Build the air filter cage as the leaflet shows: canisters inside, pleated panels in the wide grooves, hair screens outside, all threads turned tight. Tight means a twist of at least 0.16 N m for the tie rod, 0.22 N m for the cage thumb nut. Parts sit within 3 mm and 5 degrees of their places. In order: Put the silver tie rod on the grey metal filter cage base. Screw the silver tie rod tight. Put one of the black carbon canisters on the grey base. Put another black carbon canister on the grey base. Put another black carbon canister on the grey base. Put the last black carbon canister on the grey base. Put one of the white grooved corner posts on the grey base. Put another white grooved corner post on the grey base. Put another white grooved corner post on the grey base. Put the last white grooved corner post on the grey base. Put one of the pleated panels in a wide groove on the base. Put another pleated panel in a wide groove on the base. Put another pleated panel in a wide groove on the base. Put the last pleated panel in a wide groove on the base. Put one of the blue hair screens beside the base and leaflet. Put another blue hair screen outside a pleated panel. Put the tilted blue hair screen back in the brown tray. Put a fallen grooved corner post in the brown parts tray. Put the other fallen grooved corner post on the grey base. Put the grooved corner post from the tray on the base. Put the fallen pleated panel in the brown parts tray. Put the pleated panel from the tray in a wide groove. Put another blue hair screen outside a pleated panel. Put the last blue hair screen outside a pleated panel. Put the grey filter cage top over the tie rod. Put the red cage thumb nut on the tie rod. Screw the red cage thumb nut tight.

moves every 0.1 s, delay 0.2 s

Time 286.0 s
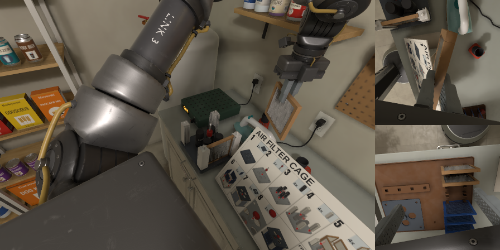C543 R617589193500600500441500581110e615513132 L575577359500600500600500504011e512497345 E554543

B500500571
B500500565
B500500559
B500500553
B500500548
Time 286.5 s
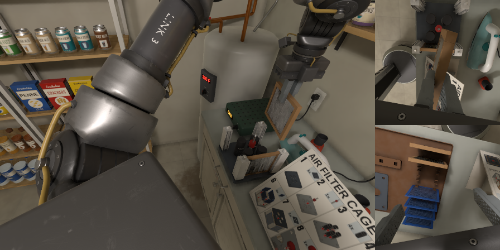C543 R617589193500600500441500581110e615513132 L575577359500600500600500504011e513497345 E554543

B500500539
L501500499 B500500532
B500500525
R500500498 B500500516
L501499498 B500500507
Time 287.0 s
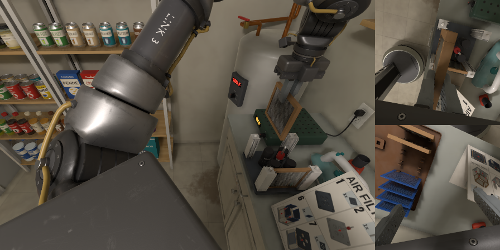C543 R617589193500600500441500581110e615513132 L575577359500600500600500504011e513497345 E554543

hold
hold
hold
hold
hold
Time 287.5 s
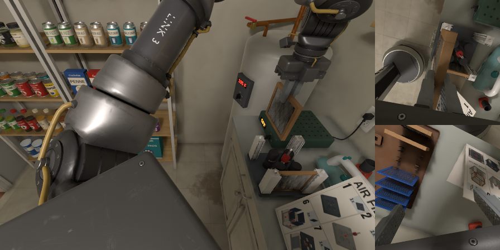C543 R617589193500600500441500581110e615514133 L575577358500600500600500504011e513497345 E554543

L502512499500501500500
L506526496500502500500e507520512
L509544494500503500500
L511555494
L508559496500502500500e513540517
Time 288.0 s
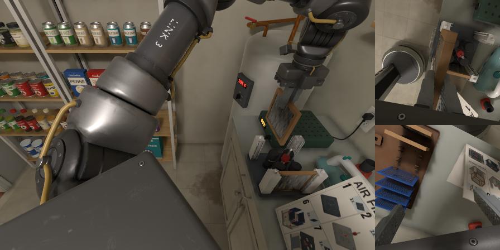C543 R617589193500600500441500581110e615514133 L577586357500600500600500501011e516503349 E554543

L504554497
L500540499500500499500
L499527499
L499512499
L500504499
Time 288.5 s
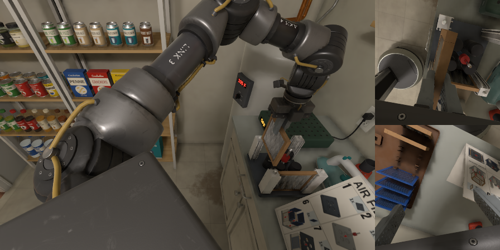C543 R617589193500600500441500581110e615514132 L579610356500600500600500500011e520519354 E554543

hold
hold
hold
hold
hold
L499499501
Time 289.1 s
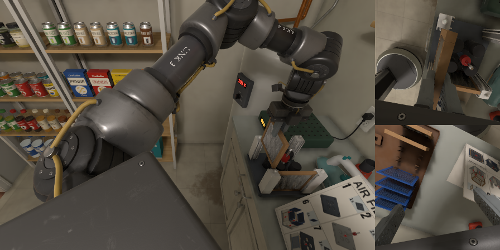C543 R617589193500600500441500581110e615514132 L579611356500600500600500500011e521520355 E554543

hold
L499500501
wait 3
L500500499
L500500498
L500501498
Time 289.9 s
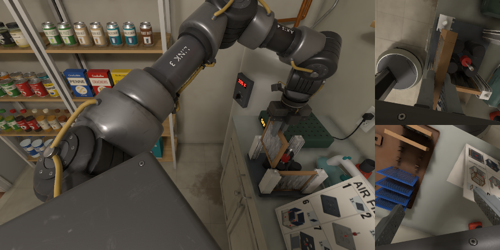C543 R617589193500600500441500581110e615514132 L579611356500600500600500500011e520520355 E554543

L500503499
L500504500
L500505500
L500505500
L499505500
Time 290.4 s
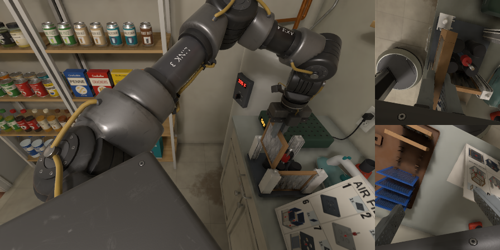C543 R617589193500600500441500581110e615514132 L579613355500600500600500500011e521521355 E554543

L499503500
hold
hold
L500511500
L500524500
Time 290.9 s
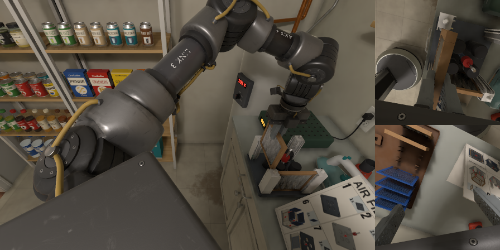C543 R617589193500600500441500581110e615514132 L579615355500600500600500500011e521522356 E554543

L500534500
L500538500e506531506
L500540500e505533506
L499540501
L500536500
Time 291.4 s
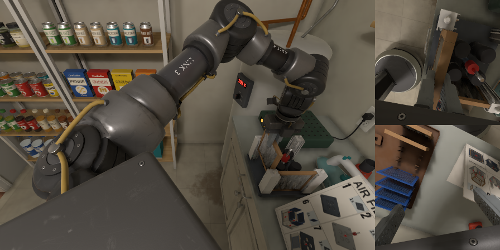C543 R617589193500600500441500581110e615514132 L579629355500600500600500500011e523534358 E554543

L499531500
L500521499
L500512500
L500505500
hold
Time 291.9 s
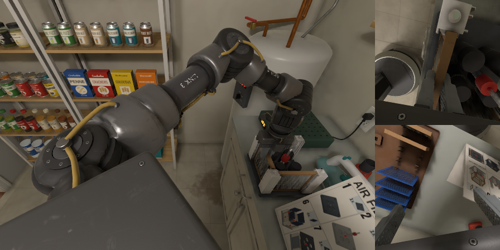C543 R617589193500600500441500581110e615514132 L579644355500600500600500500011e526544358 E554543

hold
L499500500500500500515
hold
hold
hold
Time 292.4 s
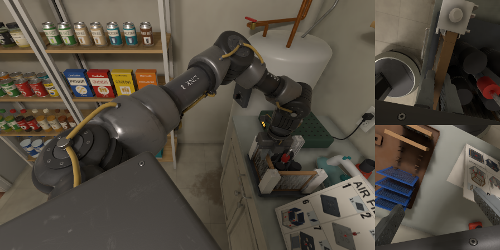C543 R617590193500600500441500581110e615514132 L579645355500600500600500500012e525544358 E554543

L500500500
hold
L500494500
L500482500
L500466499500499500500
L500451498500497500500
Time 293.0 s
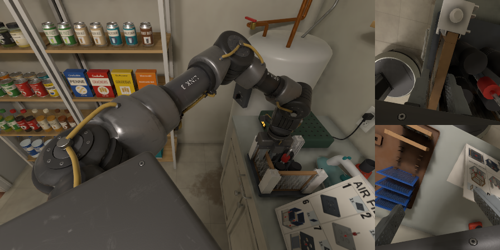C543 R617589193500600500441500581110e615514132 L579644355500600500600500500026e525542358 E554543

L500442494500492500514e492462497
L501439488499483500500e493462494
L502443477499476501500e496467491
L503449465500473501500e501468486
L505460454500472501500e507470481
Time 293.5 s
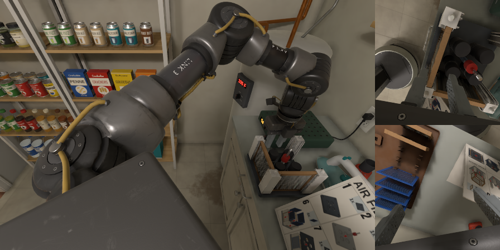C543 R617589193500600500441500581110e615514132 L580617352501600500599499517040e521525357 E554543

L505472445500472500500e511474478
L506483440500472500500e516481475
L506491438499472501500e520490475
L506497438499472501500e522493473
L506500441499472500500e522494472
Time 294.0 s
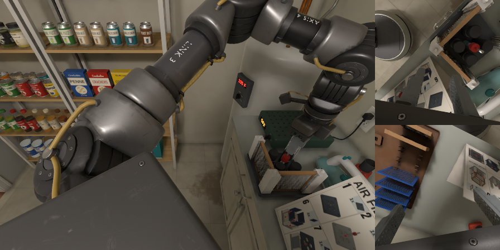C543 R617589193500600500441500581110e615514132 L582601326500600501579499561040e528514346 E554543

L505501449500475500500e519497475
L502500463499481500500
L501500478499488500500
hold
hold
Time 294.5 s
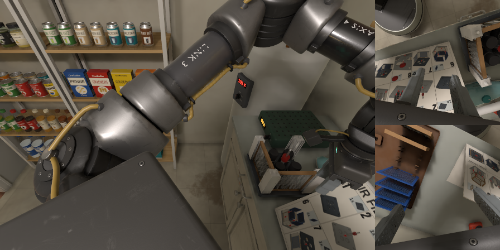C543 R617589193500600500441500581110e615514133 L584601301500600500548500588040e536513335 E554543

hold
L500500500500500500500
hold
B500500496
B500500488
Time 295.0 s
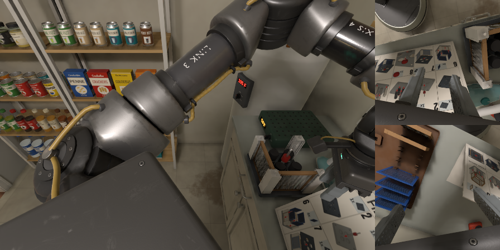C543 R617589193500600500441500581110e615514132 L584601300500600500545500589040e536513334 E554543

B500500479
R500500499 B500500470
R500500498 B500500462
L501499498 B500500454
R500500498 B500500448
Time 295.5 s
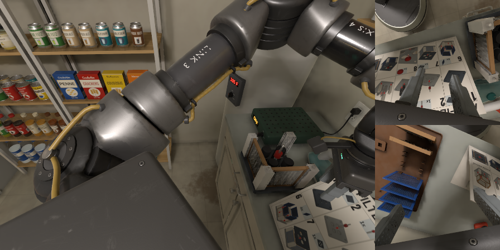C543 R617589193500600500441500581110e614514130 L585601300500600500545500589040e538513333 E554543

L500500499 B500500441
R499500499 B500500436
B500500430
B500500427
L500499499 B500500423
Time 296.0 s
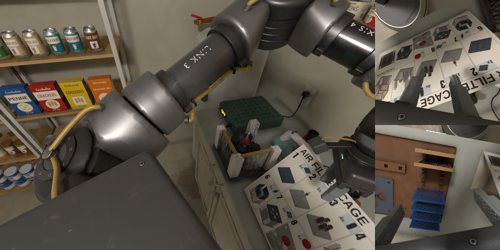C543 R617589192500600500441500581110e612514128 L585601300500600500545500589040e539513333 E554543

B500500421
B500500417
B500500417
B500500419
B500500420
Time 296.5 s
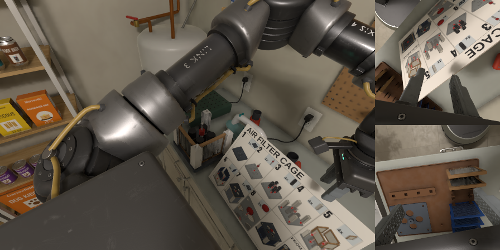C543 R617589193500600500441500581110e612514128 L585601300500600500545500589040e540513333 E554543

B500500422
B500500426
B500500430
B500500434
B500500439
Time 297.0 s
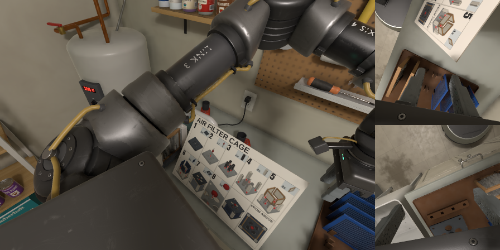C543 R617589193500600500441500581110e613514129 L585601300500600500545500589040e539513333 E554543

B500500447
L499500501 B500500454
B500500461
B500500469
B500500477
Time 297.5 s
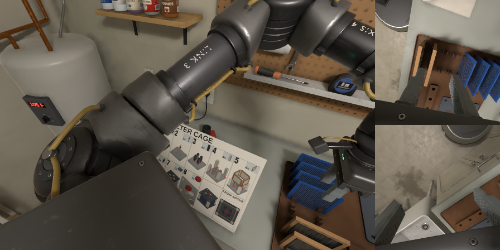C543 R617589193500600500441500581110e614514130 L585601300500600500545500589040e538513334 E554543

R500500502 L499500501 B500500486
L499500502
hold
hold
hold
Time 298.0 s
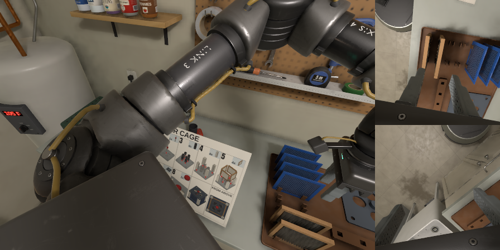C543 R617589193500600500441500581110e615514133 L585601300500600500545500589040e536513335 E554543

hold
hold
L498510501
L496522504500499500500
L494537507500497500500
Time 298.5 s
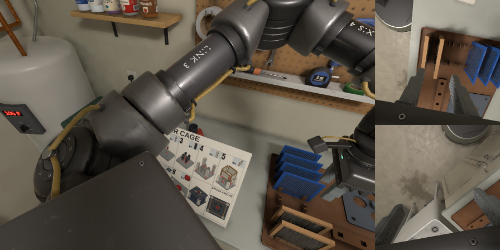C543 R617589193500600500441500581110e615514132 L585601300500600500545500589040e536514335 E554543

L493546509500497500500
L493551508500497500500
L495548506e506532508
L497537503e506523502
L498524500
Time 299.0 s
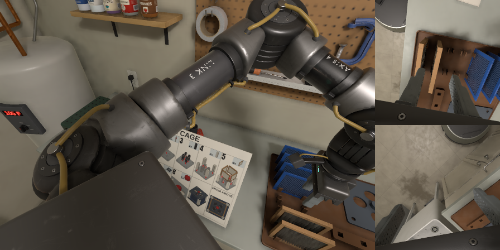C543 R617589193500600500441500581110e615514132 L582622303500600500541500591040e539529340 E554543

L499512499
hold
hold
hold
hold
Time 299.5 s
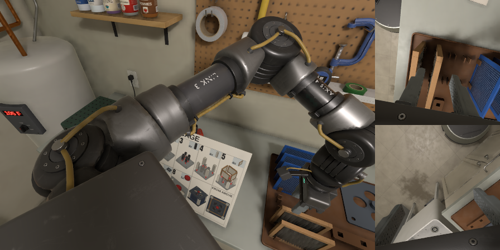C543 R617589193500600500441500581110e615514132 L581631304500600500541500591040e541533340 E554543

hold
L501500500
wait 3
L506506497500500500490
L513513494
L522521490500499500500
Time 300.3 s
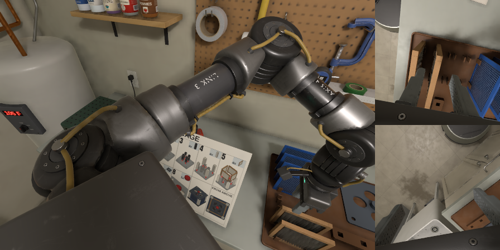C543 R617589193500600500441500581110e615514132 L582631304500600500541500591040e541534340 E554543

L526527488
L522532490
L513532494
L505526498
L500518500
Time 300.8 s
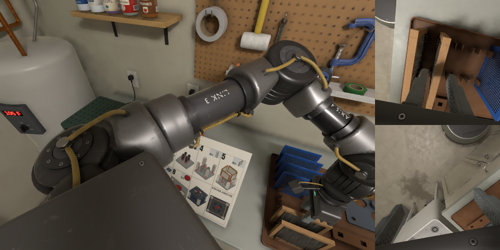C543 R617590193500600500441500581110e615514132 L592644299499600500540500592030e549546331 E554543

L499510501
hold
hold
L500500499500500500470
hold
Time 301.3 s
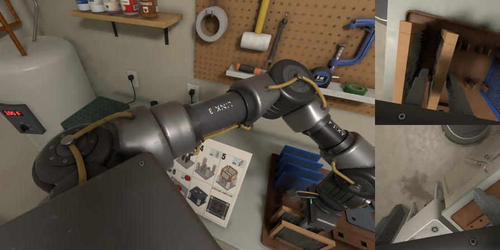C543 R617589193500600500441500581110e615514132 L593651299500600500540500591030e550550330 E554543

hold
hold
hold
hold
hold
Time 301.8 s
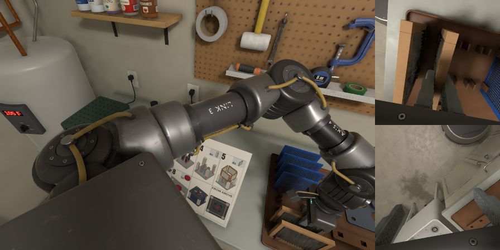C543 R617589193500600500441500581110e615514132 L593651299500600500540500592011e550550330 E554543

hold
L500488501e499488501
L500474501e497478503
L500456500e495468503
L499446500e492461503
L500438500e490455501
L499436500e489455499
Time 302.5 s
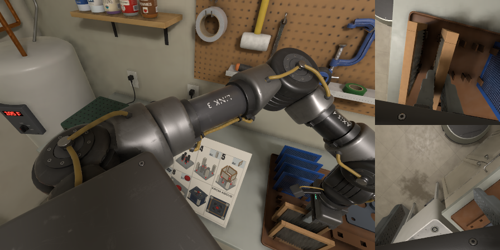C543 R617590193500600500441500581110e615514132 L593638299500600500540500592011e548538331 E554543

L499437500e487456498
L499437501500501500500
L498437504500504500500e483455494
L495438509500506501500e478451493
L490442520500508501500e473454498
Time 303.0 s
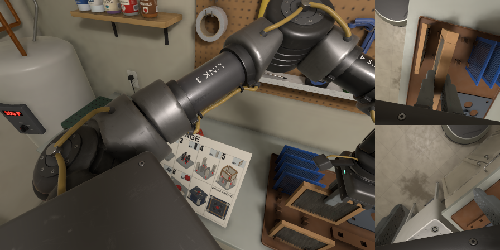C543 R617589193500600500441500581110e615514132 L592606299501600500541500591011e541515330 E554543

L485448529500510500500e469463507
L479459541500511500500e465472517
L475470549500511500500e463479522
L472482554500510500500e464487526
L471491556500510500500e465492527
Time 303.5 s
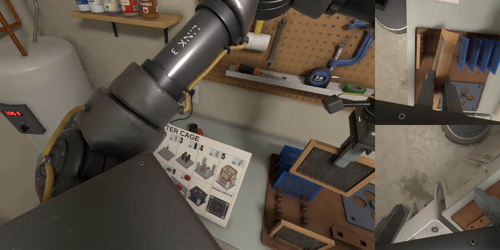C543 R617590193500600500441500581110e615514133 L585580313501600500556500583011e524497335 E554543

L471497557500510501500
L471499556500511501500
L471499556501511500500
L471500556501510500500
L470500556501510500500
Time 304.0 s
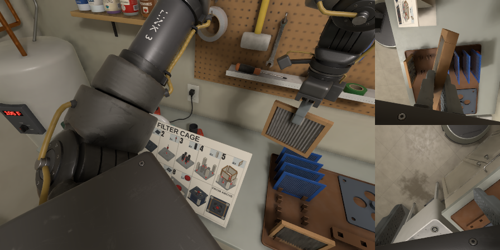C543 R617589193500600500441500581110e615514132 L571577342500600499570501571011e507496348 E554543

L470500556500510500500
L471499556500511500500
L471500556501511500500
L472500554501511500500
L474500550501510500500e490502505
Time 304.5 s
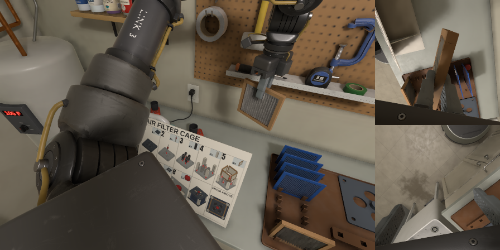C543 R617589193500600500441500581110e615514132 L556577370500600499582500557011e494498357 E554543

L480499539501508500500
L487499527501506500500
L494499513
hold
hold
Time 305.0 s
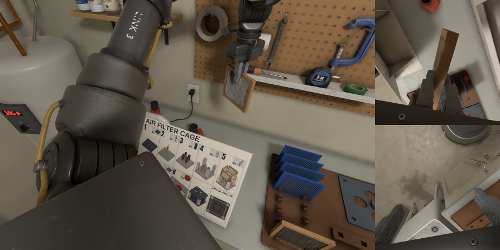C543 R617589193500600500441500581110e615514132 L545576391501600499590500544011e491499358 E554543

hold
hold
B500500502
B500500511
B500500523
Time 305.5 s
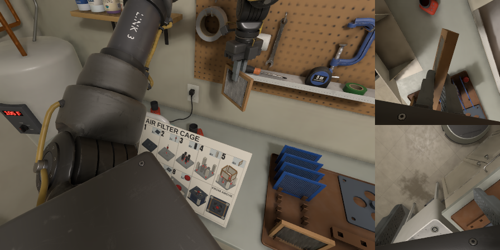C543 R617589193500600500441500581110e615514132 L545576391500600500590500544011e490499359 E554543

L498500501 B500500535
R499499503 L497501502 B500500546
B500500556
B500500564
L498500501 B500500569
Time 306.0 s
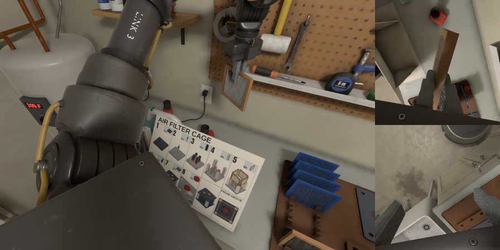C543 R617589193500600500441500581110e617514136 L545576391500600500590500544011e487499359 E554543

B500500574
R500500500 B500500577
B500500578
B500500575
B500500571
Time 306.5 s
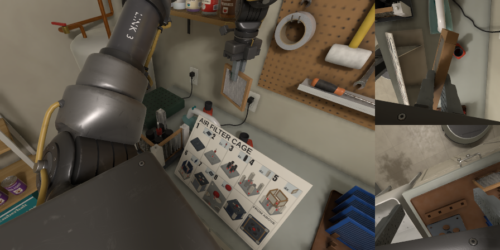C543 R617589193500600500441500581110e618513137 L544576391500600500590500544011e486499359 E554543

B500500566
B500500560
L501499498 B500500551
R499500498 B500500540
B500500529
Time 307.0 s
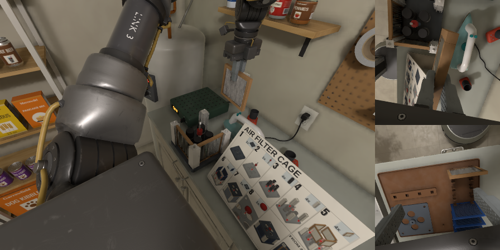C543 R617589193500600500441500581110e617513135 L544577391501600500590500544011e488499359 E554543

B500500517
R501500498 L502499498
hold
hold
hold
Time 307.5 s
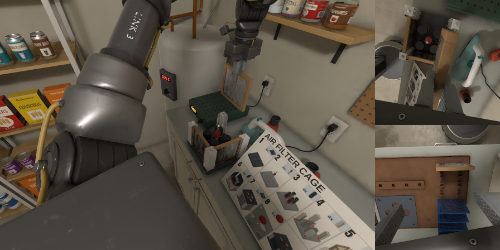C543 R617589193500600500441500581110e615514132 L545577391500600500590500544011e491499358 E554543

hold
hold
L503509503
L508518506500501500500
L513531510500502500500e515524511
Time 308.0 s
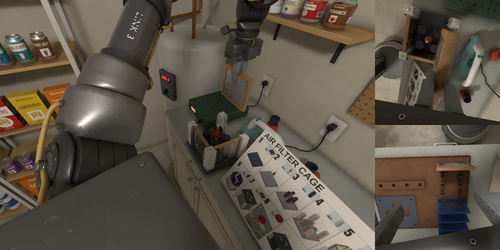C543 R617589193500600500441500581110e615514132 L545577391500600500590500544011e491500359 E554543

L516540514e518532513
L515549515500501500500e518539515
L512551512e515538514
L506548506e507533513
L502540502e501530512
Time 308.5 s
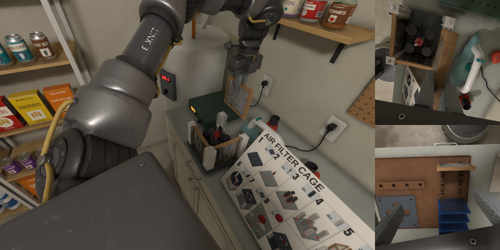C543 R617589193500600500441500581110e615514132 L552595397500600499591501542011e500516365 E554543

L500529499
L499520499
L500510500
hold
hold
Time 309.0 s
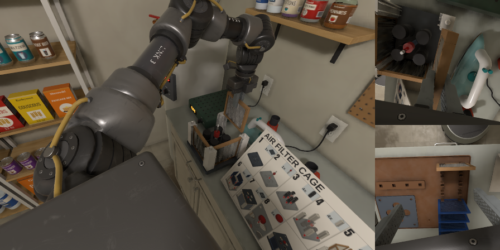C543 R617589193500600500441500581110e615514132 L553612398500600500591500542011e500526369 E554543

hold
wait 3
L500500499
L500501499
L500503499
L500504500
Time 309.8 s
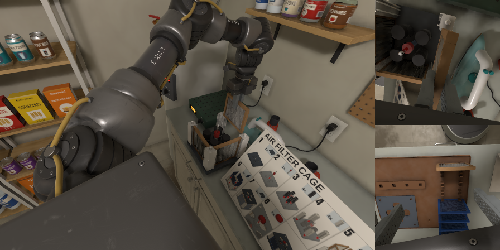C543 R617589193500600500441500581110e615514132 L553613398500600500591500542011e500526369 E554543

L500504500
L500504500
L500505500
L500504500
hold
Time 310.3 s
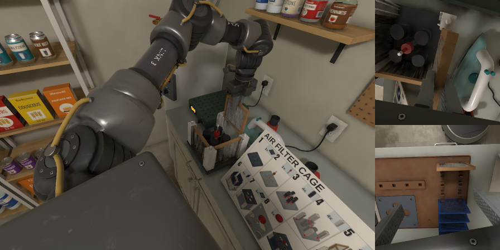C543 R617589193500600500441500581110e615514132 L553615397500600500591500542011e500527369 E554543

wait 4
L499500500
hold
hold
hold
L500511500
L500524500e501520505
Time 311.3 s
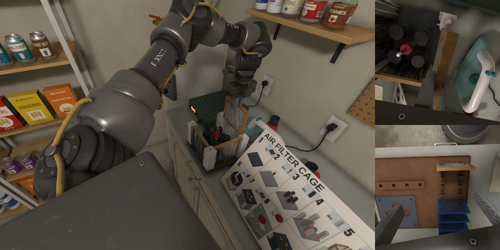C543 R617589193500600500441500581110e615514132 L553616397500600500591500542011e500527369 E554543

L499535500e502526506
L499538500e502530506
L499540500e502531505
L499539500e503529503
L500536499e506525500
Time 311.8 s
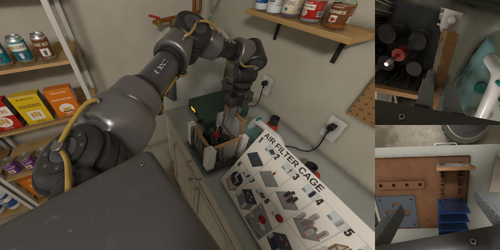C543 R617589193500600500441500581110e615514132 L553632397500600500591500542011e501540372 E554543

L500531499
L500522499
L500513500
hold
L499501500
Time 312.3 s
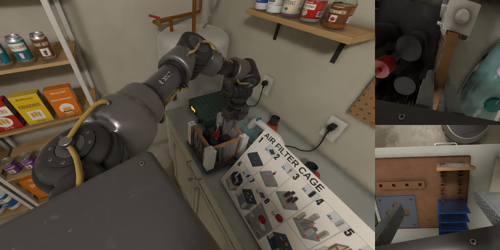C543 R617589193500600500441500581110e615514132 L553646397500600500591500542011e503549372 E554543

hold
hold
hold
L500500500500500500515
hold
hold
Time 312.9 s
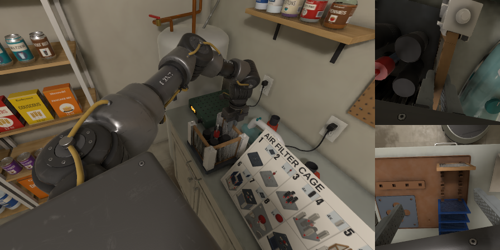C543 R617589193500600500441500581110e615514132 L553646397500600500591500542013e503549372 E554543

hold
L500493500
L500481500
L499465496500499500500
L498450490500497500500
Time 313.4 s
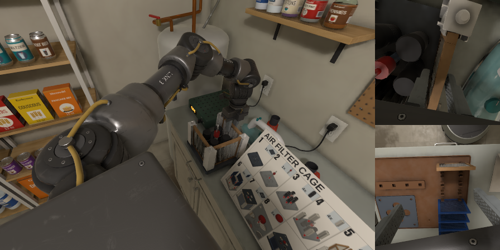C543 R617589193500600500441500581110e615514132 L553643397500600500591500542026e502547372 E554543

L495450475500494500514
L491463457500491501500
L489480442500489501500e478484504
L489492437500488500500e486485501
L489498434499488500500e494488499
